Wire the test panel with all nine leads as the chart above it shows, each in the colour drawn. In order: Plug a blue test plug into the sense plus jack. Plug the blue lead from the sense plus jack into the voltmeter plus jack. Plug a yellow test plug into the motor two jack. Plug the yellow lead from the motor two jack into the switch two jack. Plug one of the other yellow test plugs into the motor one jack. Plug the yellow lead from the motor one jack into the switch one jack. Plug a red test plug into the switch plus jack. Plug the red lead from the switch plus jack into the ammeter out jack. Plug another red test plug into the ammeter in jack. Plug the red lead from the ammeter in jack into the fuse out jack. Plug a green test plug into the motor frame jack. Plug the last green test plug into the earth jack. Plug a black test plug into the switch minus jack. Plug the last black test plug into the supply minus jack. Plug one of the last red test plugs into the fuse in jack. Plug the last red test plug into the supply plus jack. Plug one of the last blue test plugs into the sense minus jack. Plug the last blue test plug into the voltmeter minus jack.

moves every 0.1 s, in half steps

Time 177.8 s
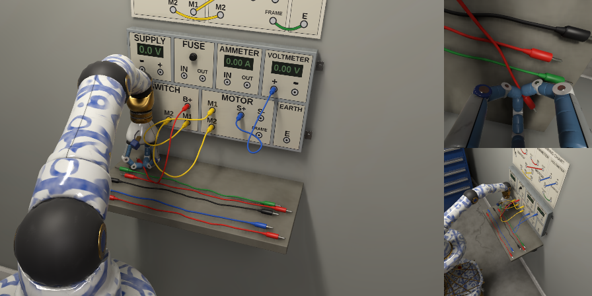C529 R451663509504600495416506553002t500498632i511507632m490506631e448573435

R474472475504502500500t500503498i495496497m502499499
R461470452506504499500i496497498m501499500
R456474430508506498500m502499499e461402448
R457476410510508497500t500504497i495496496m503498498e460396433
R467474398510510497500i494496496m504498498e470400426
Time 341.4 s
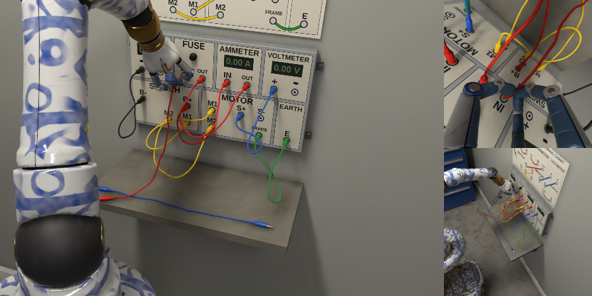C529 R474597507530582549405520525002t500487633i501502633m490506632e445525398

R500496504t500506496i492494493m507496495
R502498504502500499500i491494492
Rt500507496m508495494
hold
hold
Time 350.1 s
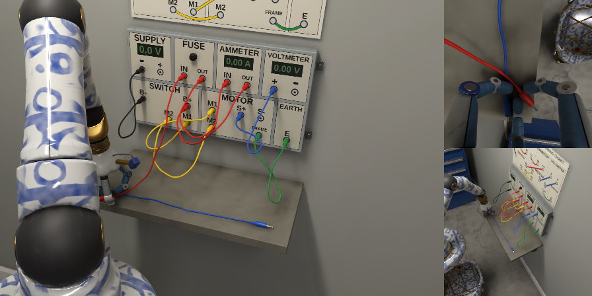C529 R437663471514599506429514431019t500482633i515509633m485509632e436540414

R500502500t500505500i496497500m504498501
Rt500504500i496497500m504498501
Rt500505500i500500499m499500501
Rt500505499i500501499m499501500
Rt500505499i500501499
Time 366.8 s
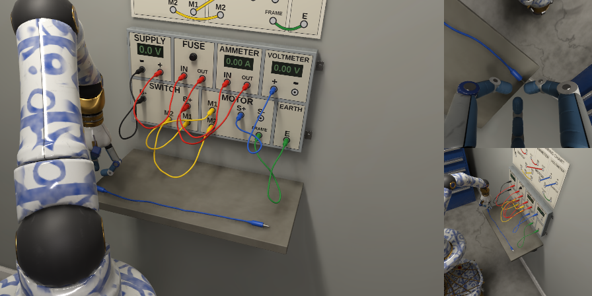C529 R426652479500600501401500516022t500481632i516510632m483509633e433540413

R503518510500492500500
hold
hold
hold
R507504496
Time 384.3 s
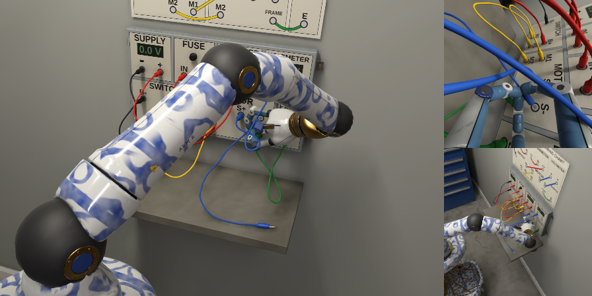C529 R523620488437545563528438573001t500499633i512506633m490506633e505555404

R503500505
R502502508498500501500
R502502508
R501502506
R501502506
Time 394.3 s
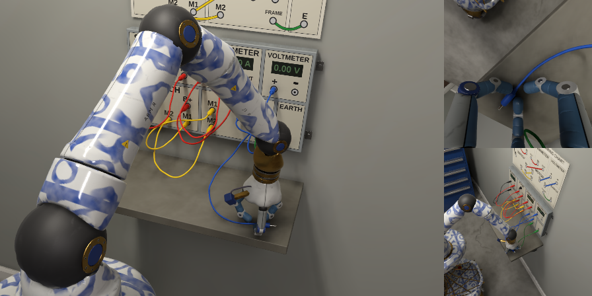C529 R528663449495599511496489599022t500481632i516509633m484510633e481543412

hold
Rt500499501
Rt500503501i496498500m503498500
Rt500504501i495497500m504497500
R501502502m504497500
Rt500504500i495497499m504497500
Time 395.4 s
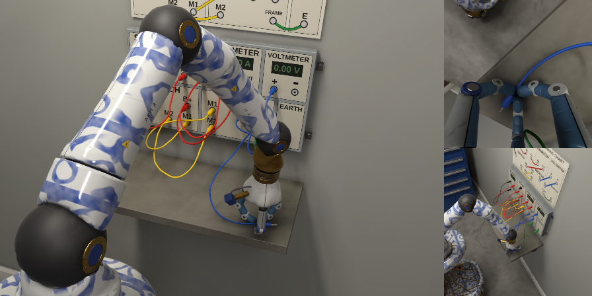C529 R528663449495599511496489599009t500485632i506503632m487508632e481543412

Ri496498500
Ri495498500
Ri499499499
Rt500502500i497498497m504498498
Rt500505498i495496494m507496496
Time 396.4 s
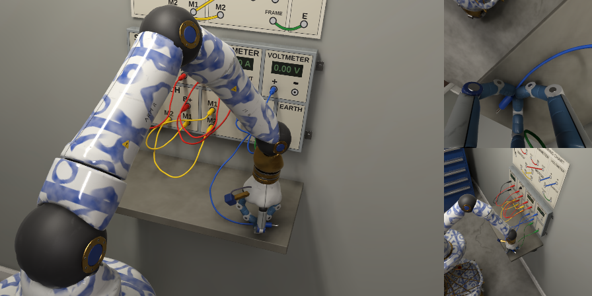C529 R528663449495599511496489599002t500487631i502502632m491505630e482543412

R500500500
hold
Rt500503499i495497497m503499499
Rt500502500i496497498m501499500
hold
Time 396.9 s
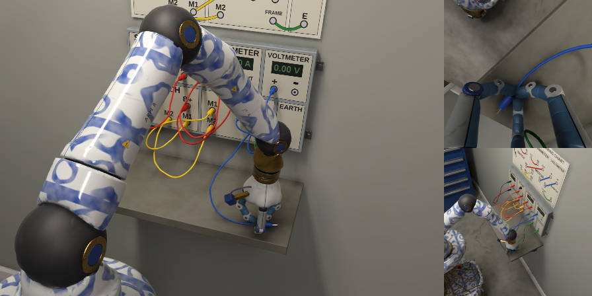C529 R528663449495599511496489599002t500487632i502502632m491506631e482543412

Rt500503499i495497497m502498499
R500500500t500504498i494496495m504497497
R500494500t500505497i493495494m505497496
R500484496i492495494m506497496
R497470486502496499500
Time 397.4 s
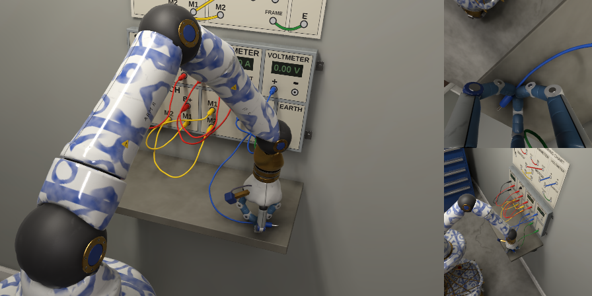C529 R528663449495599511496489599002t500487632i502502633m491505631e481542411

R497456477505490497500t500506497
R497444468506482495500i492495493m506497496
R500438464510476493500
R501436470509470491500t500506496i491494492m507496495
R505438478509466491500
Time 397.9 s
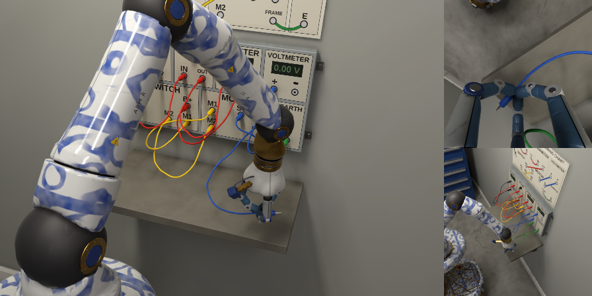C529 R528648442498598517478483596001t500488632i502502633m491505631e478531398

R506440486508464489500
R507440492510462488500
R508440494508462489500
R507442496508462489500i491494493
R509442500505462488500t500500501i500499500m499501501
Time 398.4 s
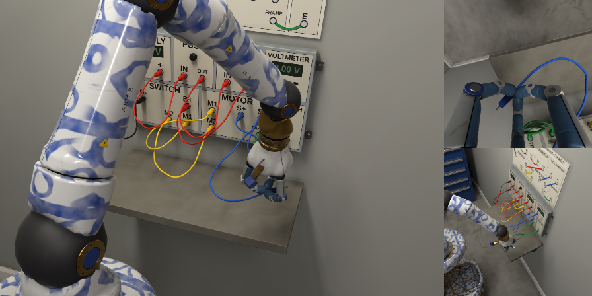C529 R530632440500597525446479582001t500488632i502502633m491505631e475523386

R508442503505462488500m503498501
R510444506505462487500
R509444509505464487500t500501499
R509446509503464487500m505497499
R510444515505462487500m506497499
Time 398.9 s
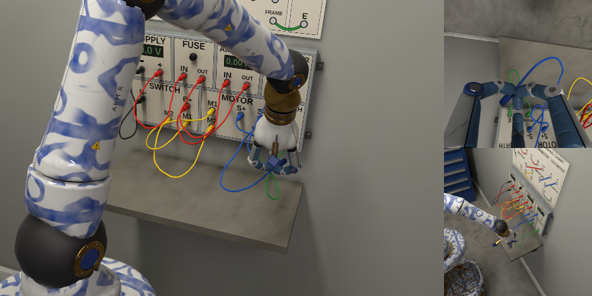C529 R532617442502596529420484558002t500487634i503502634m491505634e472520379

R512448525505464487500
R515450539507466487500m507497498
R517454561509470487500m507496498
R519460578511474486500m507496498
R519468587510478488500t500504498i494498496m506497495e516518541
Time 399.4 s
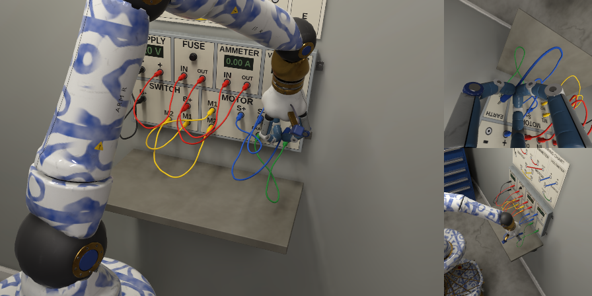C529 R536605454504593536405492531002t500486634i505501635m494503636e474521381

R521478588509482491500t500507496i491496493m508495492
R520492581508490494500t500509495i488495491m511494490
R519502571504496496500
R516508559504498498500
R514510547
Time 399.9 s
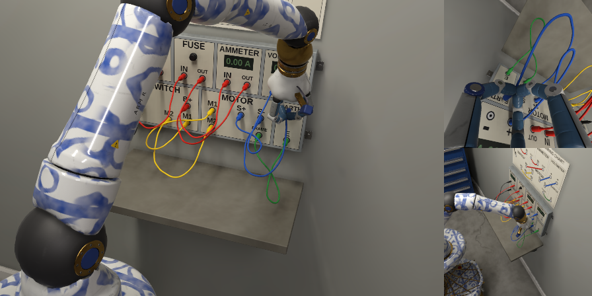C529 R541603474505591540402495521000t500488633i505501634m494503634e480528393

R512508532
R507504519t500507495
R502502508t500505497i491496494m508496494
Rt500504497i493497495m506497495
hold
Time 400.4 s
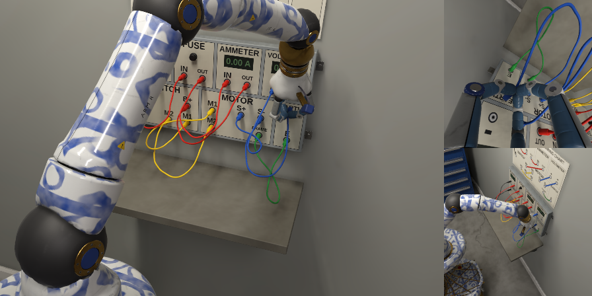C529 R542604479505591541402495521000t500488634i505501634m494503634e482531397

hold
hold
hold
R500494500502502499500
R501488502504506500500
R501480502510510502500
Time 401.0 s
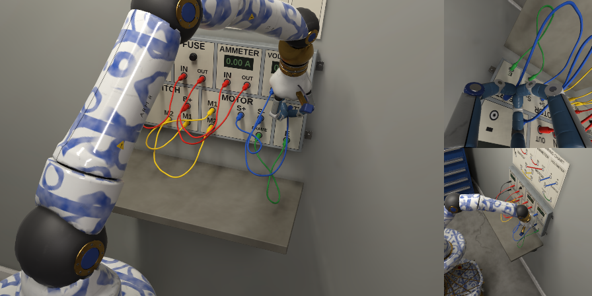C529 R543603479506590542403495523000t500487634i505501634m494503634e482530396

R504476503514512502500
R503474505516512501500
R501478506514510502500
R501486506
R501494506504502500500
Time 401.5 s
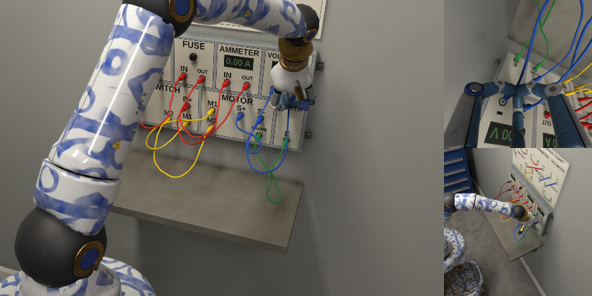C529 R543598481509585552405491531000t500487634i505501634m494503634e480528392

hold
hold
hold
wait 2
R499500503
R501500506498500501500
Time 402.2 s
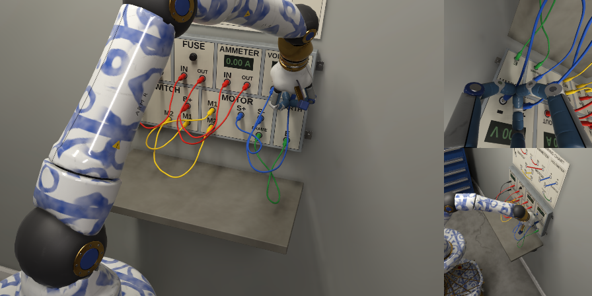C529 R543598482509585552405491531001t500487634i505501634m494503634e480528392

R502502508
R502502508
R500500509
R499500507
R499500507
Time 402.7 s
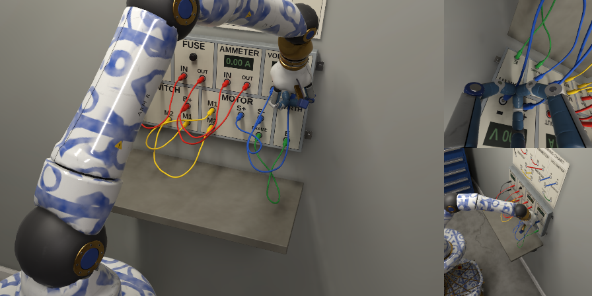C529 R543598484509585552405491531001t500487634i505501634m494503634e481529394

R501500506
R502502508
R500502509
R499500507
R500498500t500505497i492497495m507496495
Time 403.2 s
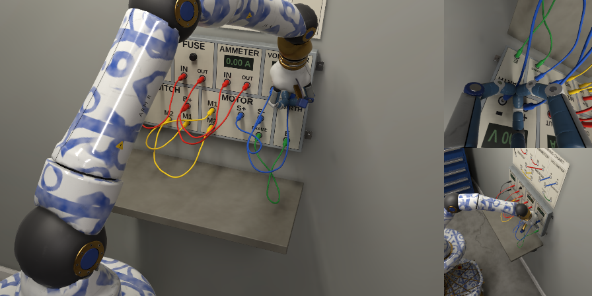C529 R543598485509585552405491531001t500487634i505501634m494504634e482530395

Ri491496494m508495494
hold
hold
hold
hold
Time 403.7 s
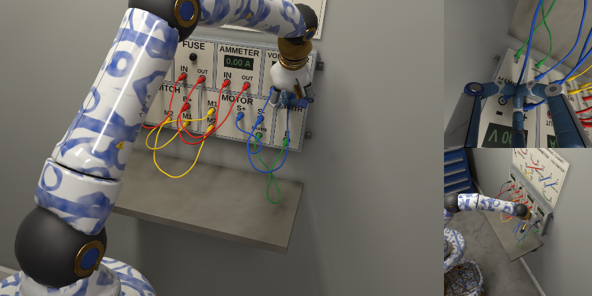C529 R543598485509585552405491531001t500487634i505501634m494503634e482530395

R503498501503500501500
R503496501t500506496
R503494501504502498500
R501492502505502497500i490496493m509495493
R501492502505500497500t500507495i489495492m510494492
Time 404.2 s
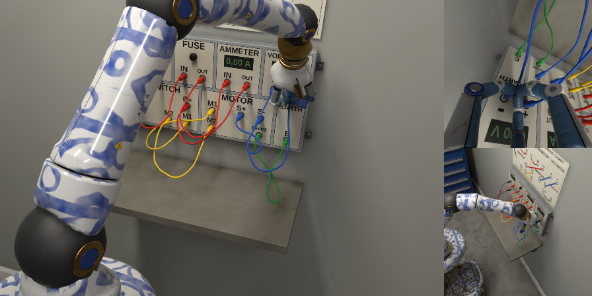C529 R544597485510583554406490532000t500487633i505501634m494503634e481529394

R502496504505500497500t500508495i488495492
R502496504m511494491
R500496504503500501500
hold
hold
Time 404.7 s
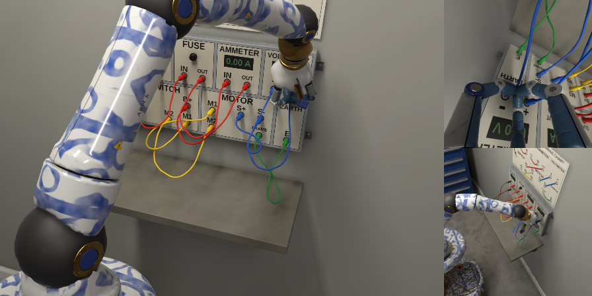C529 R544596485510582556406490532000t500488633i505501634m494503634e481528393

hold
hold
hold
R504500512
R505498515
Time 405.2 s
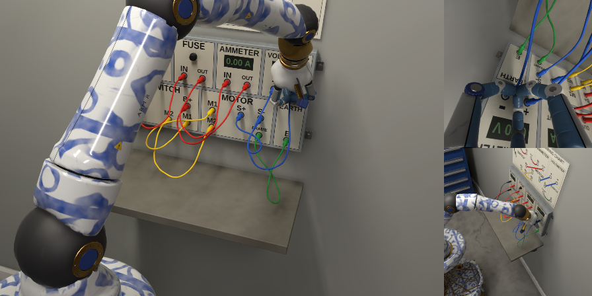C529 R544596486510582556406490532000t500488633i505501634m494503634e481529393

R508498516
R507500514
R505498511
R504502513
R504502512
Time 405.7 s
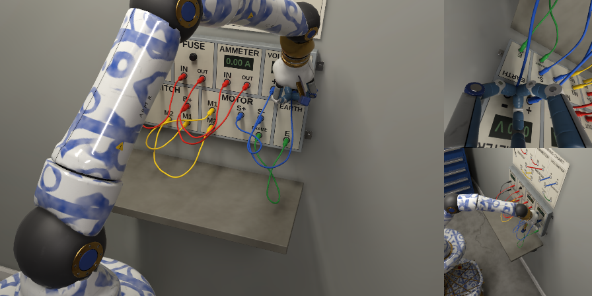C529 R545595487510582556406490532000t500488633i505501634m494504634e482530395

R504502512
R504502512
hold
hold
R502502513
hold
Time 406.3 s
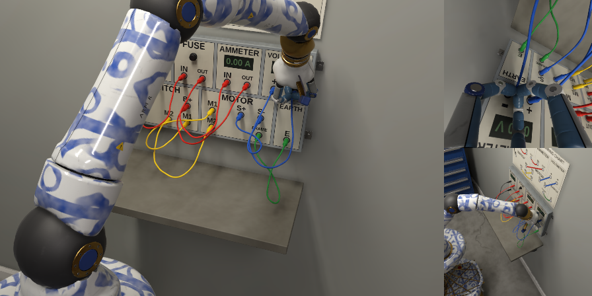C529 R545595487510582556406490532000t500489632i505502634m495504634e482530395

R503502514
R501502511
R500502509
R501502511
hold
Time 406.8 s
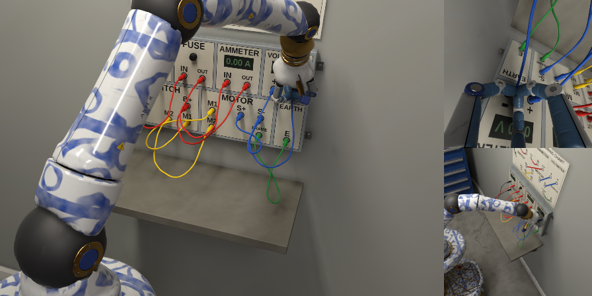C529 R545595488510582556406490532000t500489632i505502634m495504634e483530395

hold
R501504511
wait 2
Rt500505497i490495492m508494492
R502502508t500500499i498500496m501499496
R500500504t500494500i508506498m492504498
R499494498t500493501i511508499m489505499
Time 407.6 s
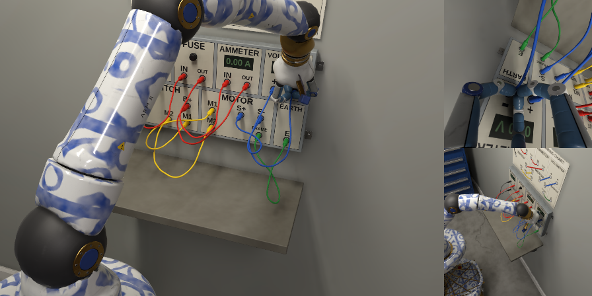C529 R545595488510582556406490532006t500486631i508504632m491506632e483530395

R495490485t500493501i511507500
R492484470t500494502i507504501
R487480451t500498501i503501501
R483480435497500499500
R481482418494500501500t500501500
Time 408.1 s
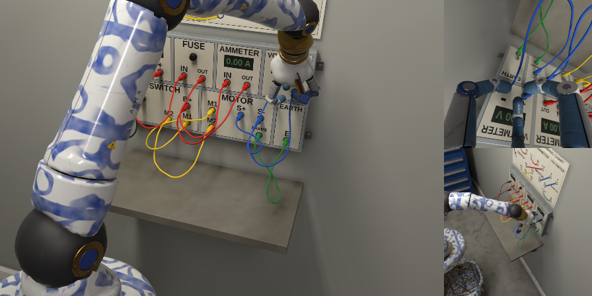C529 R543591479510582556406490532023t500480633i517509633m484509633e478524387

R480484405489500501500
R482490395484500504500
R484494392479500504500
R489498392474500506500
R490498395471500505500
